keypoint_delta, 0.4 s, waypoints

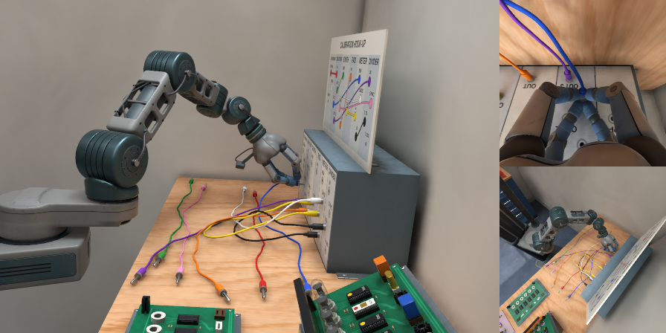R 154 348 1351, 70 71 0, 50 -49 71, 9, tips 0 -18 156, 18 0 156, 0 10 152, -9 0 152. Base. Camera 447, 1 23 97, 100 -6 0

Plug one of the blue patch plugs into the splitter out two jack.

R506512500529472507517478494t500524485i464500475m500474481r526500481 B500500500
